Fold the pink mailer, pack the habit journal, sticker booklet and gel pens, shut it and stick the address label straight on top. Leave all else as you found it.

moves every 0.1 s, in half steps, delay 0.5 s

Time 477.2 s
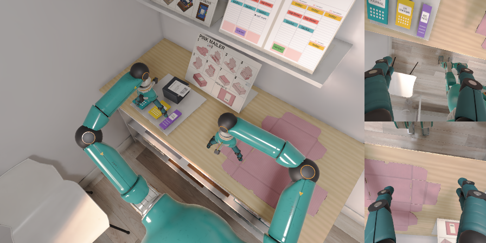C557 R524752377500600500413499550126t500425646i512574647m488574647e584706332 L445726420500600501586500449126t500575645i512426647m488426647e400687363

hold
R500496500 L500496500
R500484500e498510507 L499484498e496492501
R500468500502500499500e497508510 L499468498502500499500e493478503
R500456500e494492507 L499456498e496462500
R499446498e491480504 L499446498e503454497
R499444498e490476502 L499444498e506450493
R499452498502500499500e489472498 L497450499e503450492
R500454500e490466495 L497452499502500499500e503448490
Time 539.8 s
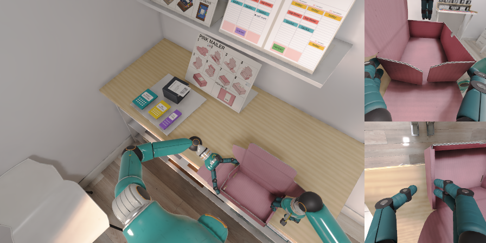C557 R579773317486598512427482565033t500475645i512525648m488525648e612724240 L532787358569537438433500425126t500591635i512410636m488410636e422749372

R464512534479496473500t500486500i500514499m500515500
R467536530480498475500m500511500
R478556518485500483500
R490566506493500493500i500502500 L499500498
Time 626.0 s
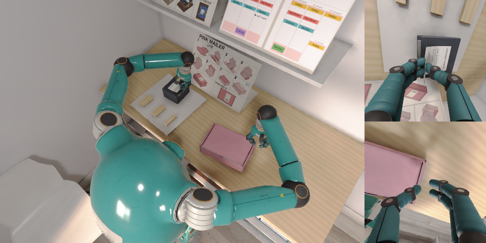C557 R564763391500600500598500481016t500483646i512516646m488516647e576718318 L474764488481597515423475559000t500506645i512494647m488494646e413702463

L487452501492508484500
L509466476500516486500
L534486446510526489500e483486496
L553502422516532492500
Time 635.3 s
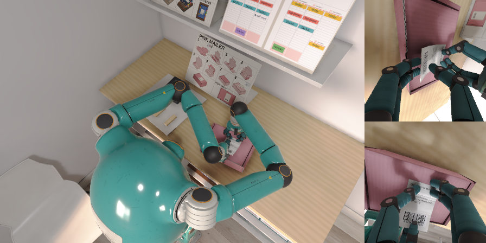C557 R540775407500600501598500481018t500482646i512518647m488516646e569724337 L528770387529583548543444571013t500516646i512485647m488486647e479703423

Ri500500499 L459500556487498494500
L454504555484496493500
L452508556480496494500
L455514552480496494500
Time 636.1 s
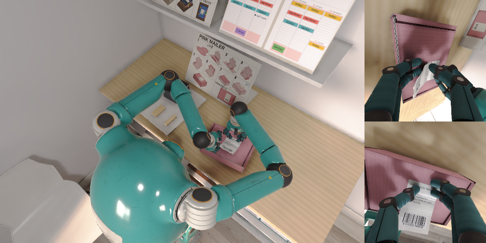C557 R540775407500600501598500481021t500480645i512518646m488518647e569724337 L518770399533586539539450577013t500516646i512485647m488486647e467702438

R491506482
R487506475t500503499i500498499m500497499
R485506472t500507498i500495499m500495499 L501502502
R483506473t500507498i500494499m500494499 Li500498501
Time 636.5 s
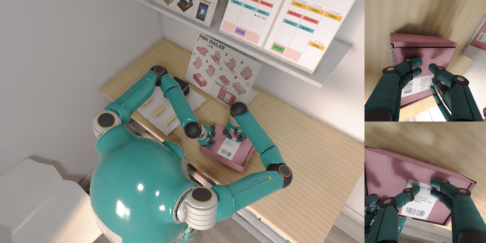C557 R540776406500600501598500481020t500481645i512518646m488518646e569725337 L512774406535588532537456582013t500516646i512485647m488486647e455705449

R483506473t500506498i500494499m500496499
R483506473t500495502i500501501m500504501 Li500497502
R483506473 Li500496502
R483506473 L500500500499498498500
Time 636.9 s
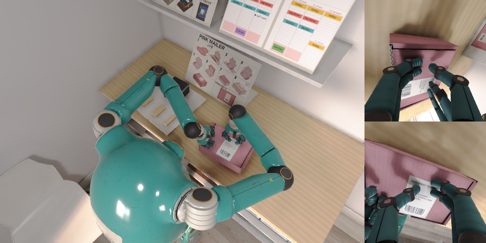C557 R538776403500600501598500481018t500482645i512518646m488517646e569725335 L512774406535588531538456581012t500516646i512487646m488486647e454706450

R483506473t500496501i500502501m500504501 L497492502496498498500i500495502
R484504475i500501501m500503501 L492482503493496497500
R491492482t500497501 L487470506492494495500
R496478490i500501501m500502501 L483466506491494496500i500501499
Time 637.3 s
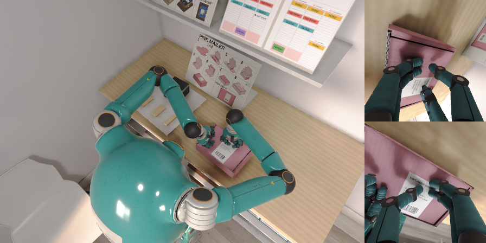C557 R535776397501600502598500481013t500485644i512516646m488514645e570726331 L512774406535588532538456581012t500516646i512488646m488486647e454706450

R499466498t500500501 L489476505493496497500i500502499
R498468501t500501500i500499500m500499500
R500482500
hold
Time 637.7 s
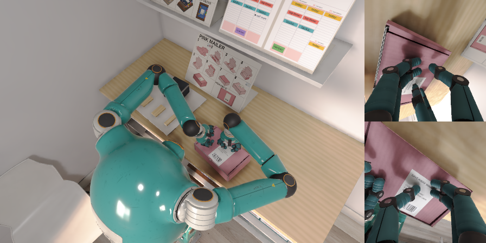C557 R532776393500600501598500481020t500481645i512519647m488518646e571727329 L511772407536589529535458584014t500516646i512483648m488486647e452705451

R500500500
hold
hold
L500502500500502500500
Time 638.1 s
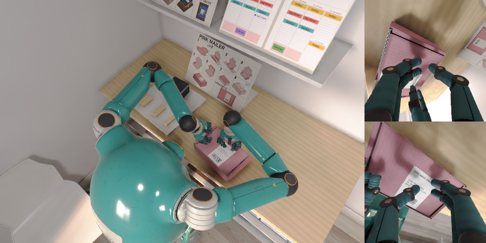C557 R531769392500600501598500481021t500481646i512519647m488519647e572724329 L509768407537589527532461586013t500516646i512485647m488486647e448702453

R496502498499506498500e502490503 L498504501498514501500
R491502496499514498500e504484502 L499506503498530501500
R484502493500522500500e504484502 L498508504498536501500
R479504489500530500500e502494503 L499508503497538499500
R476504489500532500500 L499508503497538499500
R475502490500532500500 L500508504500536500500
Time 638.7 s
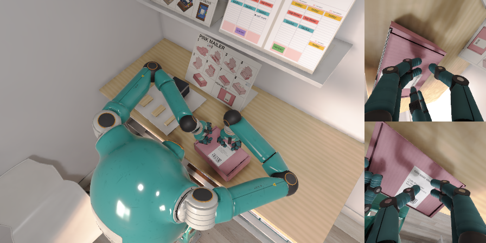C557 R531769392500600501598500481020t500481646i512518647m488518647e572724330 L509768407537589527533460586013t500516646i512485647m488486647e448703453

R474504488500530500500 L499510503500528500500
R474508485500526500500 L499514503498518501500
R471510480e493522500 L500516500498510501500
R470512474e476564496 L500518500
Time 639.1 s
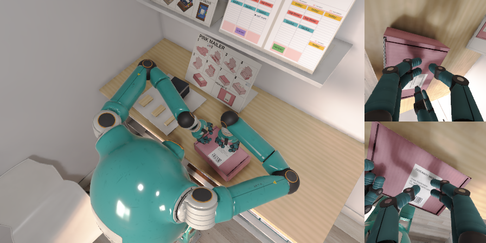C557 R528770391501600500594500466020t500481646i512518647m488518647e572721331 L509770408542590516553462576013t500516646i512485647m488486647e441702457

R474512476500500500500e468584494 L500518500
R478514480e468574494 L500518500
R486514490e481544496
R494516494
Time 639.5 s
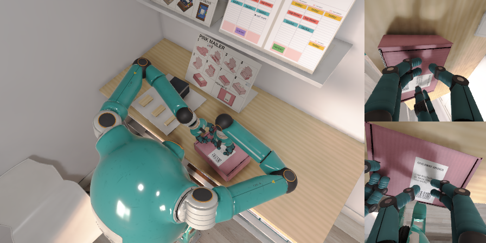C557 R523771388501600500584500446020t500481646i512518647m488518647e571724332 L509772408544590506568463563013t500516646i512485647m488486647e436701459

R499516498 Li500495503
R501512502 Li500494504
R506508506 Li500493504
R511504510e509486499 Li500492504
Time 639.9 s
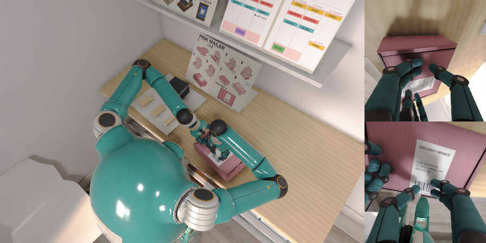C557 R517773383500600500583500445020t500481646i512518647m488518647e566738331 L509775407544590505569463562011t500516646i512489645m488486647e436703459

R515502512e513476499 Li500491504
R515502512i500501500e512478500 Li500490505
Rt500499500e507488500 Li500489505
Li500489505
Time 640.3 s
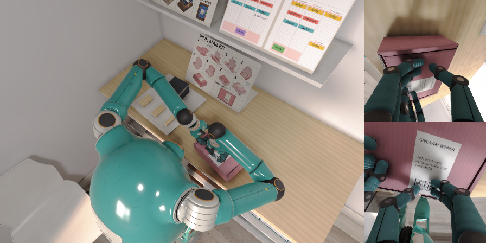C557 R516776382501600500583500445020t500481646i512518647m488518647e564741330 L509775407543590505569463562011t500516646i512490644m488486647e436703459

R504502502 Li500488505
Li500487505
R501504502i500502501 Li500486505
R494508494 L502510503i500485505
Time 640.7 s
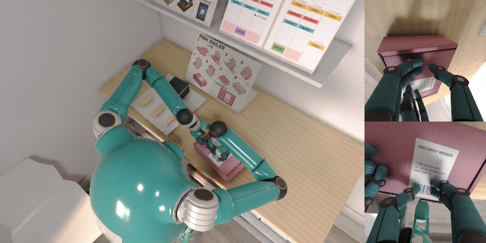C557 R518776384501600500583500445019t500481645i512517646m488518647e566737330 L509775408544590505569463562011t500516646i512489645m488486647e436703459

R490512487
R486514485e493518493 Li500484506
R488514489m500501500e490526495
R499514498t500498501i500503501e495514496 Li500483506
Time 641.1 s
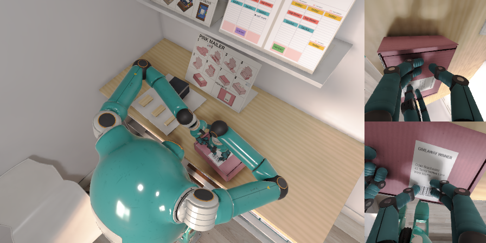C557 R518776384500600500583500445019t500481645i512517646m488518647e567737330 L509775408544590505569463562011t500516646i512489645m488486647e436703459

R511514507e505494497
R520512513i500503502e513478499 Li500482506
R527512521498502501500t500497502e512480497 Li500481506
R529512524m500502501
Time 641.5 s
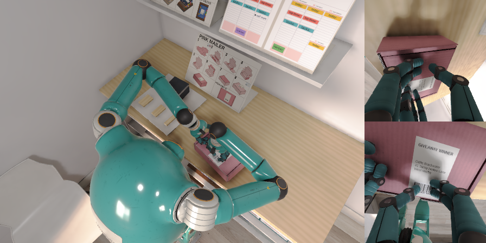C557 R517776383501600501583500445018t500482645i512517646m488517646e566738330 L509775408544590505569463562012t500516646i512488645m488486647e436703459

R531512523 Li500480506
R530512521i500505502 Li500479506
R530512521
R530512521i500506503 Li500478506
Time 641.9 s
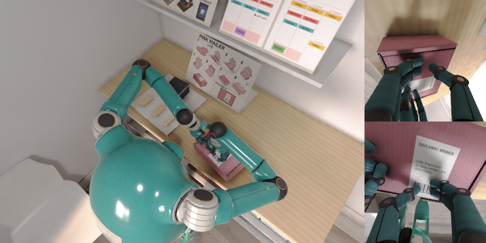C557 R518776384500600501584500445018t500482645i512517646m488517646e567737330 L509775408544590505569463562011t500516646i512489646m488486647e436703459

R530512521m500501501 Li500478505
R530512521 Li500477505
R529512520t500498501i500506502
R520512513i500507502 Li500477506
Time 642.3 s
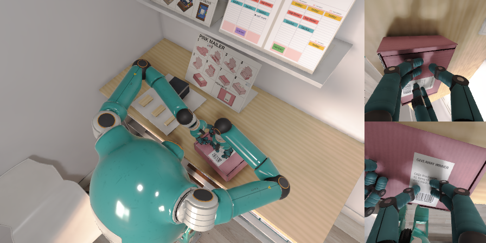C557 R522776388500600501583501445019t500481645i512516646m488518646e568734330 L509774408544590505569463562012t500516646i512488646m488486647e436703459

Li500476506
hold
Ri500507502
R507510503t500495500i500511502m500505500 L501508502t500504500i500471505m500496500
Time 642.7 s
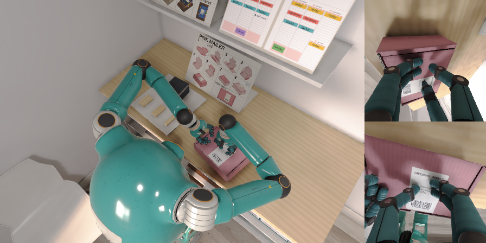C557 R527776392500600501583501445020t500480646i512517646m488518647e568733330 L509774408544590505569463562012t500516646i512488646m488486647e436703459

R507490503t500485500i500521501m500515500 L501488502t500512500i500461502m500488500
R508466497t500474499i500532500m500526499e514464503 L495466503497496502500t500520500i500450498m500480500
R516444481503492501500t500477499i500527498m500523499e529440482 L476450518490484506500t500524500i500446492m500475500
R530438460504480502500t500488499i500510498m500513499e534438453 L455442537482470509500i500474494
R539440445505474504500t500497500i500499499m500504500e537428427 L441442549477460512500i500508500
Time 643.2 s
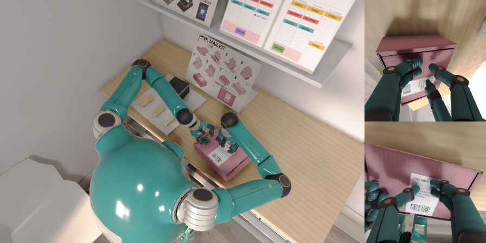C557 R529776394500600501583500445021t500480646i512518646m488518647e568732331 L509774408544590505569462562012t500516646i512487646m488486647e436703459

R546442438505470504500t500501500e535430412 L436444556473454517500i500522503
R552452432506466506500 L436450563471448518500i500521503
R555462426509462506500 L436456571471442518500
R557468422509458504500 L435458573472440520500
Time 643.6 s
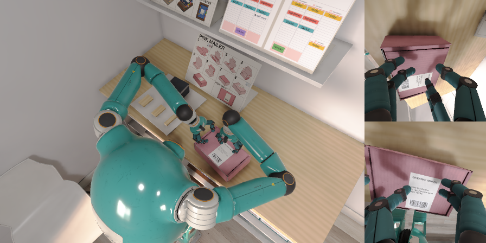C557 R531769392500600501584500446066t500458645i512544647m488539647e572726330 L507768410542591505566466567062t500534646i512442646m488468647e433698460

R557470422509456504500 L441462567472444520500e424472488
R557470422510456505500e478452374 L463478542481466512500
R554472428509458504500e471448386 L488494515493488504500i500501500
R534486456506474501500e479466436
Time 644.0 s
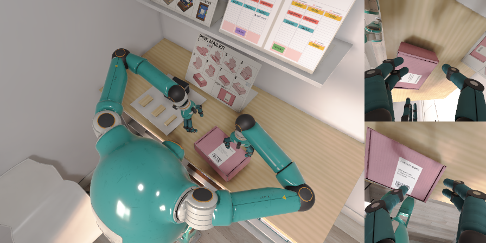C557 R541756379497600506594505466071t500455645i512544646m488543647e578712311 L493755422531595499542487590072t500544646i512452646m488457647e414688462

R512494485
R502500499498498501500
hold
hold
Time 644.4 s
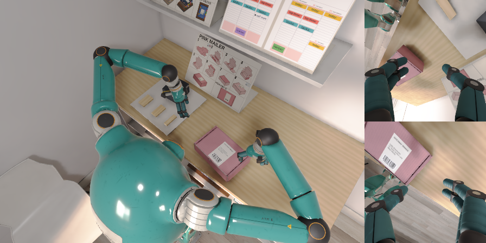C557 R553749362491599513600509498071t500456645i512544646m488543647e576702283 L482747435522597491506508600070t500544646i512456647m488457647e397683460

R500502500
hold
R498504501
R500504500
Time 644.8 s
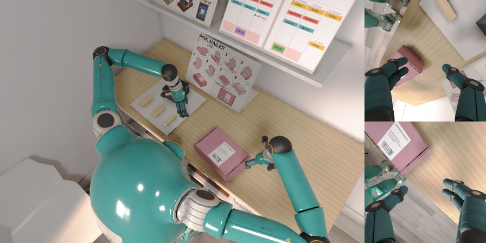C557 R558747357489598514599510510071t500456645i512544646m488543647e574697274 L481748435522597491505508600070t500544646i512457647m488457647e398683460

R500504500
hold
hold
hold
hold
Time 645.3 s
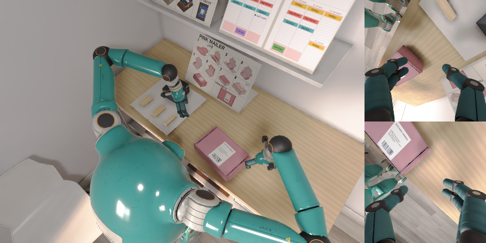C557 R558747357489598514599510510071t500456645i512544646m488543647e574697275 L482748435522597491505508600070t500544646i512457647m488457647e398683460

hold
hold
hold
hold
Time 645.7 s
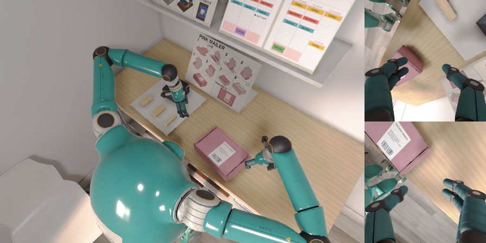C557 R558747357489598514599510510071t500456645i512544646m488543647e574698275 L482748435522597491505508600070t500544646i512457647m488457647e398683460

hold
hold
hold
hold
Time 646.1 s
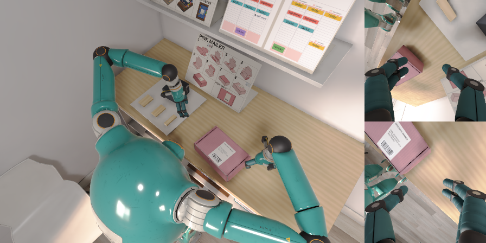C557 R558747357489598513599510510071t500456645i512544646m488543647e574698275 L482748435522597491505508600070t500544646i512457647m488457647e398683460

done
